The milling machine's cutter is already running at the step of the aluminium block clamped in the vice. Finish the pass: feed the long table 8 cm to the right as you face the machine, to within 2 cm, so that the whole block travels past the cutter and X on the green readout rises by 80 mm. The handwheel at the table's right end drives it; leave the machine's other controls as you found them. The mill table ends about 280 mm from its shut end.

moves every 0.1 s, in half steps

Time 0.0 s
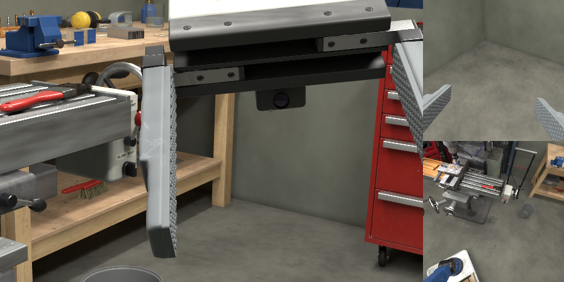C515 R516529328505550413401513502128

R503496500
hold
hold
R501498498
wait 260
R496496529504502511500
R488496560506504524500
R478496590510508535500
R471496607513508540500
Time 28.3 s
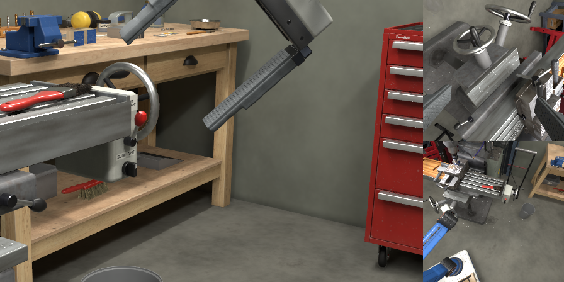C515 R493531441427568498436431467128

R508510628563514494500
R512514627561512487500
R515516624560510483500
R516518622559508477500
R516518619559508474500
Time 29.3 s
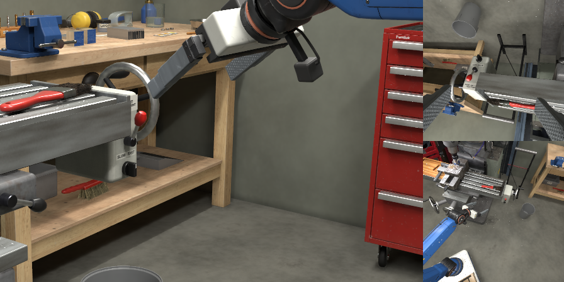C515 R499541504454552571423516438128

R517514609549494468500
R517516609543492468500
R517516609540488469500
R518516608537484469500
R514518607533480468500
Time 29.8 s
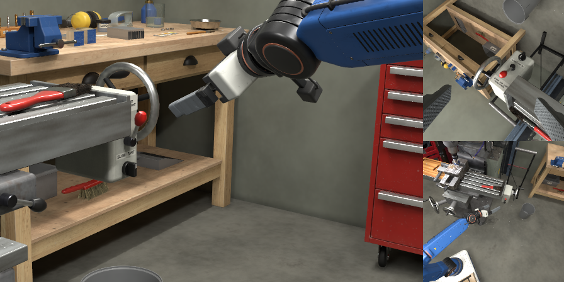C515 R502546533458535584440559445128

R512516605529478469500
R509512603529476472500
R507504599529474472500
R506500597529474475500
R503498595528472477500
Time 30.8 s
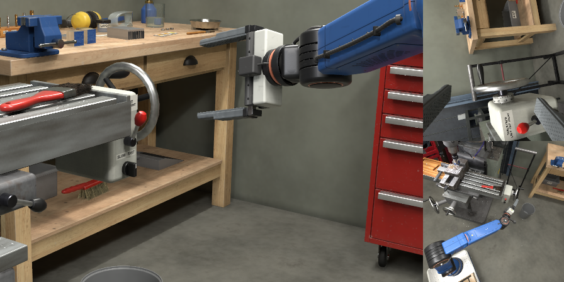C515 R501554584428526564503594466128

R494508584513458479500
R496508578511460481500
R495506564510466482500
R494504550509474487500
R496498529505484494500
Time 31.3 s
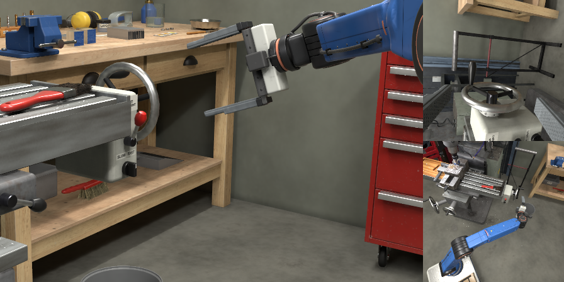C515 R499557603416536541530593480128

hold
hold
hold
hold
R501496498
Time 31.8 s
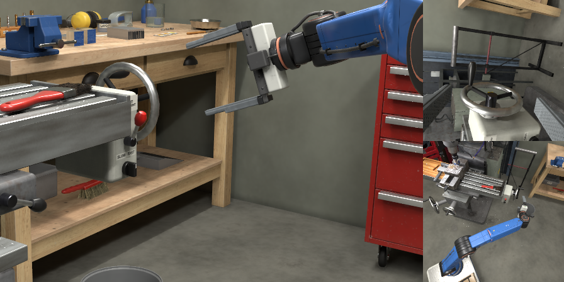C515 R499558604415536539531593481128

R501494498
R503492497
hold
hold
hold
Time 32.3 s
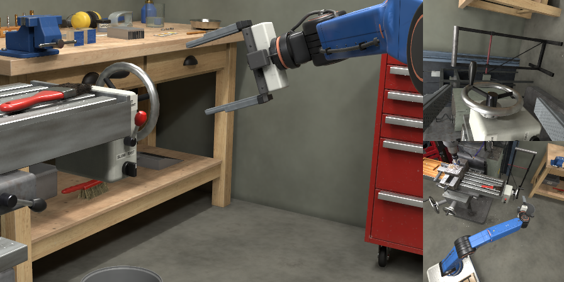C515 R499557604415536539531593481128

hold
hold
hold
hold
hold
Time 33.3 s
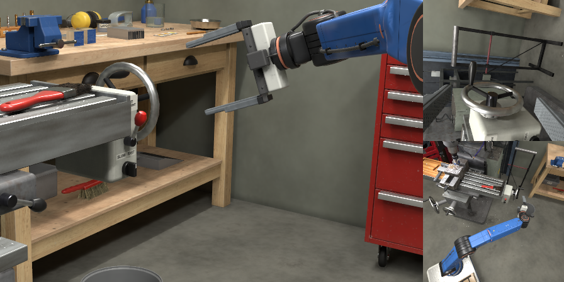C515 R499557604415536539531593481128

hold
hold
hold
hold
hold
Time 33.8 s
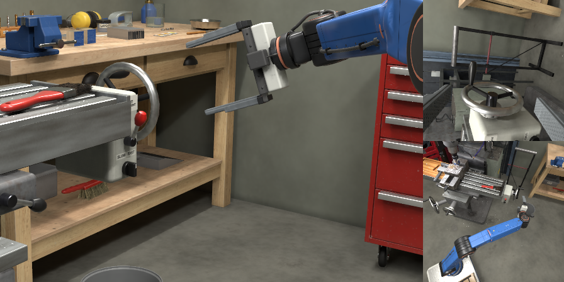C515 R499557604415536539531593481128

hold
hold
hold
hold
hold
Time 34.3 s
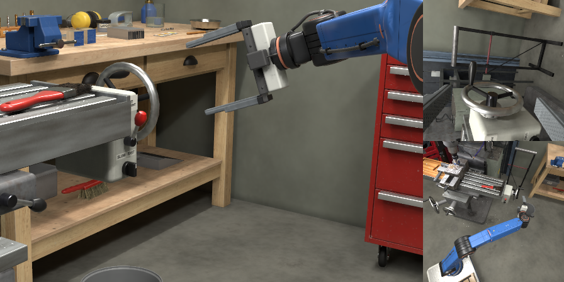C515 R499557604415536539531593481128

hold
hold
hold
hold
hold
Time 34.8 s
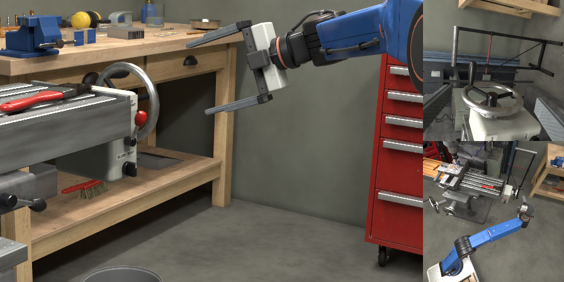C515 R499557604415536539531593481128

hold
hold
hold
hold
hold
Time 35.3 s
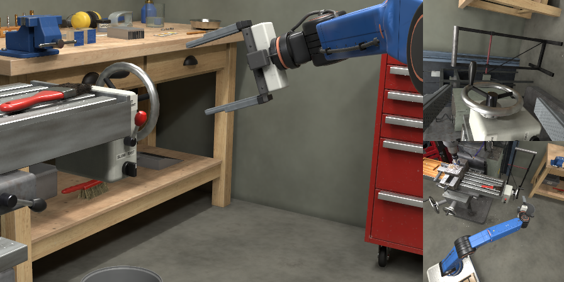C515 R499557604415536539531593481128

hold
hold
hold
hold
hold
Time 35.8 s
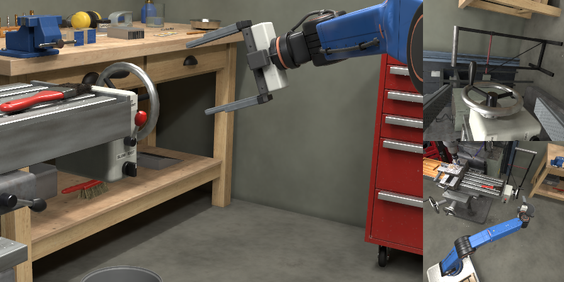C515 R499557604415536539531593481128

hold
hold
hold
hold
hold
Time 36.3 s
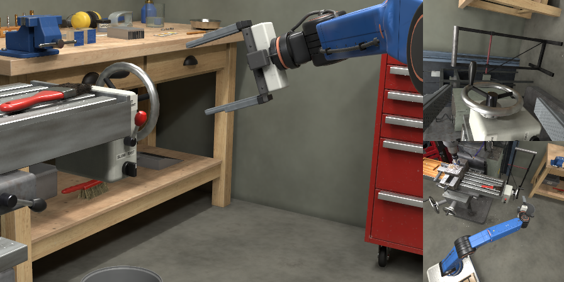C515 R499557604415536539531593481128

hold
hold
hold
hold
hold
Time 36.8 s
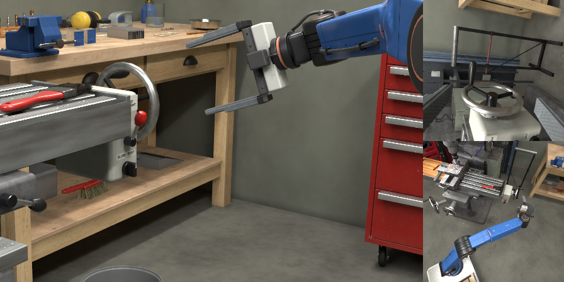C515 R499557604415536539531593481128

hold
hold
R478494513502500501460
R451494526502502501460
R431496538503502503460
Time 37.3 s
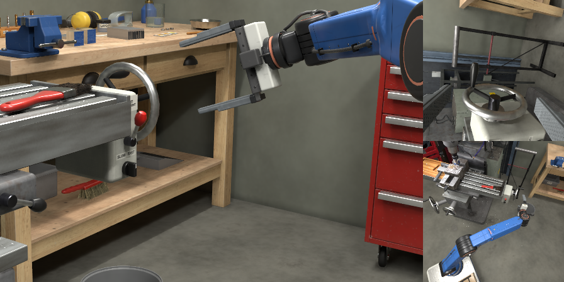C515 R494557607415535539530593481119

R424494543505502504460
R418498546503502505475
R416498546503502505500
R418498546503502505500
R418500546503502505500
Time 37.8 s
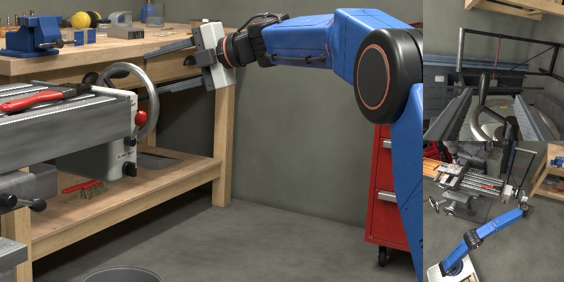C515 R472558619415532541528595483064

R417504545503504505500
R418506543506504505500
R429506537505502504500
R444506531
R459504523
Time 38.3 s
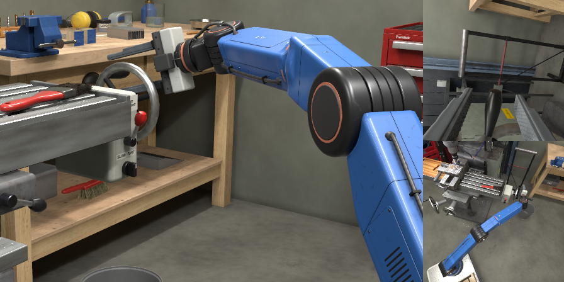C515 R452561630415529543525596485064

R471502515
R485498508
hold
hold
hold
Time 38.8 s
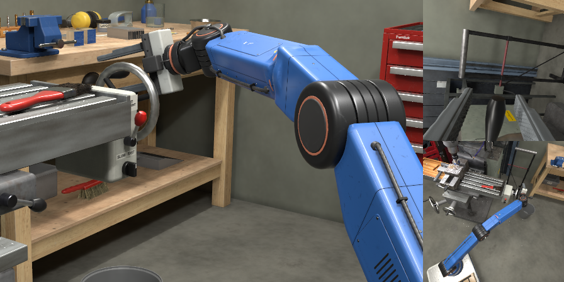C515 R447562632415529544525596485064

hold
hold
R506494500
hold
hold
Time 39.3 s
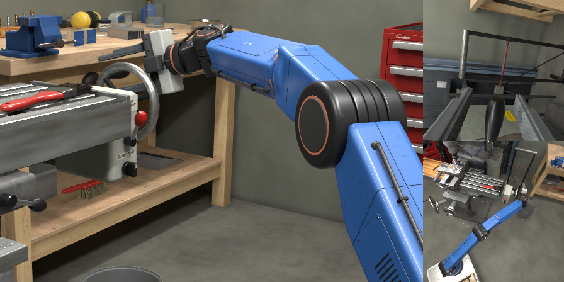C515 R448562632415529544524596485064

hold
hold
hold
hold
hold
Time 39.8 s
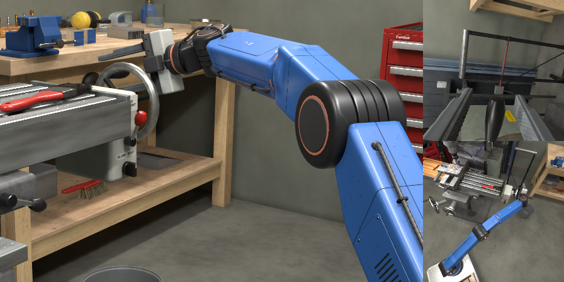C515 R448562632415529544524596485064

hold
hold
hold
hold
hold
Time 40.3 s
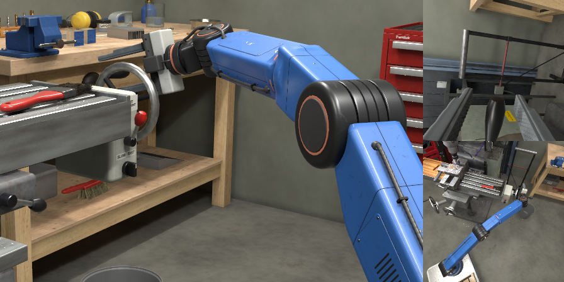C515 R448562632415529544524596485064

hold
hold
hold
hold
hold
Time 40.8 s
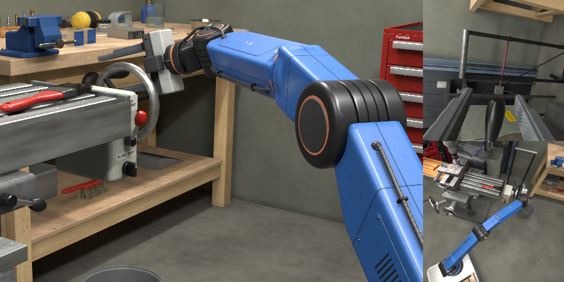C515 R448562632415529544524596485064

R501496498500500500497
hold
hold
R504494498
hold
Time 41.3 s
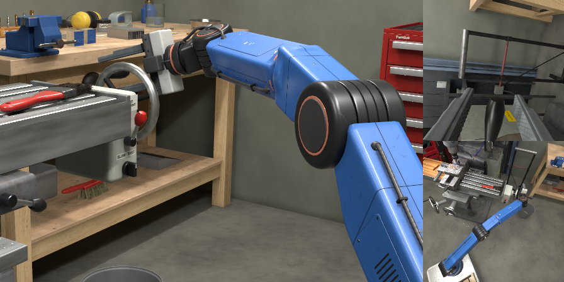C515 R448562632415529544525596485061

R504494498502500501497
R501494498
R501494498500500500497
hold
R503494497500500500497
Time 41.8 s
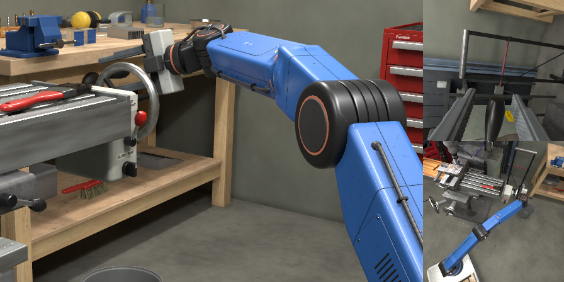C515 R448562632415528544525596485055

hold
R503494500500500500497
R503496500
R503496500499500502497
hold
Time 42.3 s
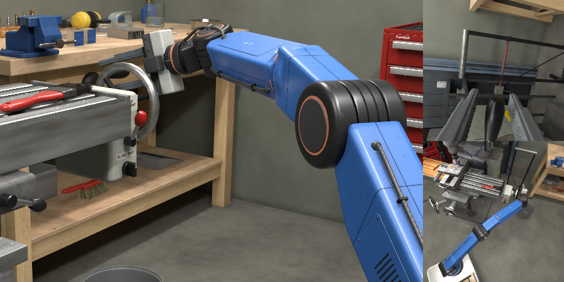C515 R448562632415528544524596485046

R501494498500500500497
hold
R503494497502500501497
hold
R504496498500500500497
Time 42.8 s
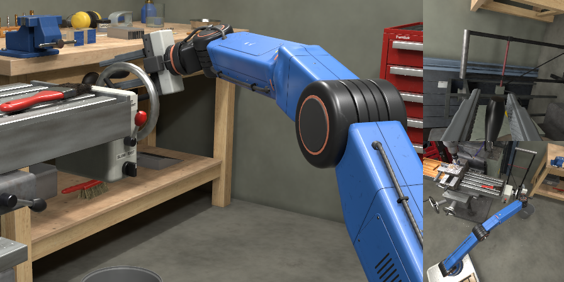C515 R448562632414528544524596486040

R501496498
R501496498500500500497
hold
R504494498500500500497
hold
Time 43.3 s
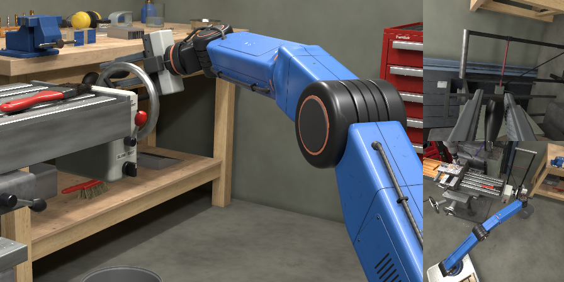C515 R448562632415528544524596485031

R503494500500500500497
R501494498
R501494498500500500497
hold
R501494498502500501497
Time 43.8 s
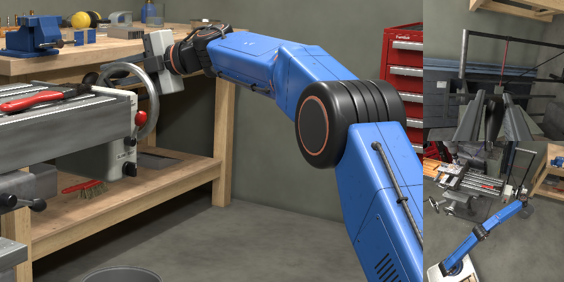C515 R448562632415529543524596485026

hold
R501492498500500500497
hold
hold
R508484494
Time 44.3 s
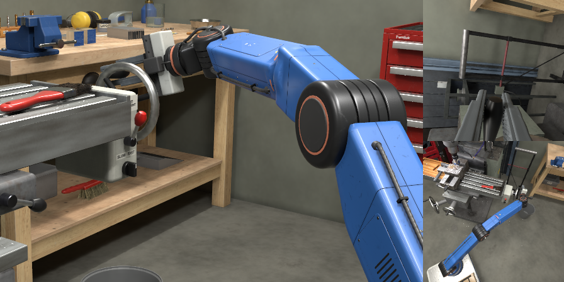C515 R448562632415528544524596485023

R523470486
R549454471500500497500
R581450451497500495500
R603462438497500492500
R611490435495500490500
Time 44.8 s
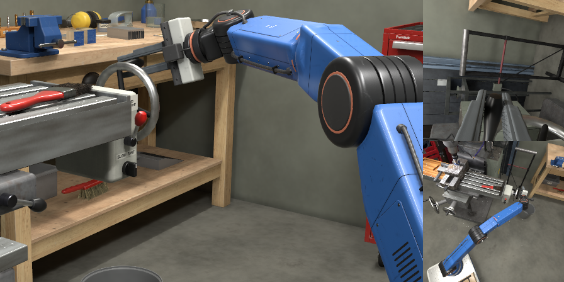C515 R461555624415532543527595484022

R606522438494500489500
R595552445494500489500
R576578457494500489500
R549600474494502492500
R517612493495502493500
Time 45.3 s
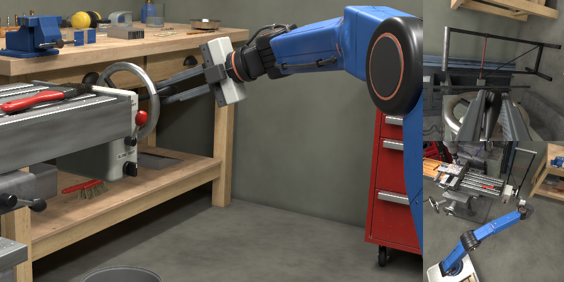C515 R481570612418540542534592480023

R481614516497500497500
R449602535499500502500
R424578548502500504500
R409548556503500505500
R398518560505500507500
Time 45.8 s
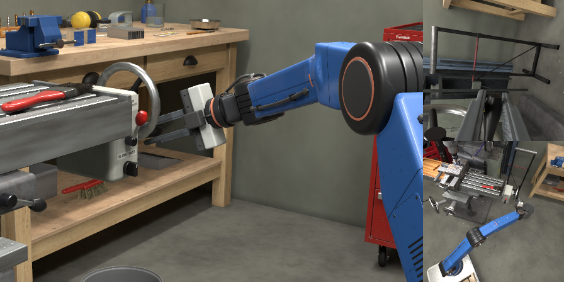C515 R468592621417537542532593480023

R398484560506500508500
R405450555505500510500
R420420547505500510500
R443392533506500508500
R471376515505500507500
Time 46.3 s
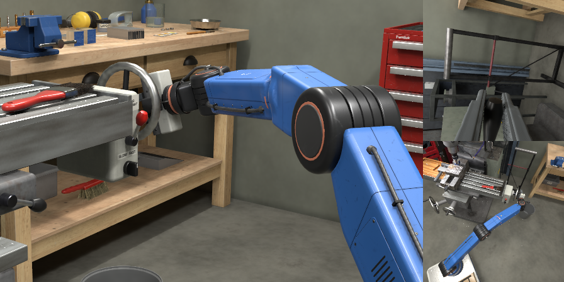C515 R446581635415529544525596485023

R505372494
R541384474500500500500
R569402457498500496500
R591426446497500495500
R603458438497500492500
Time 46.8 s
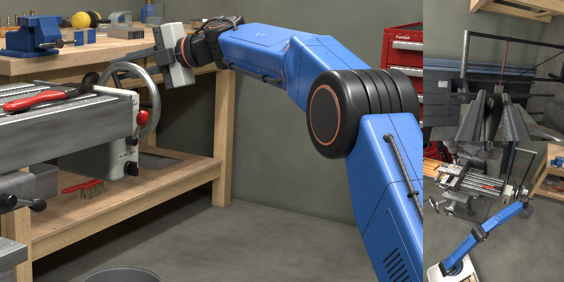C515 R456557629415530543525596484023

R607488437495500490500
R605520440492500488500
R596548443492500488500
R579576457494500489500
R553598472495500490500
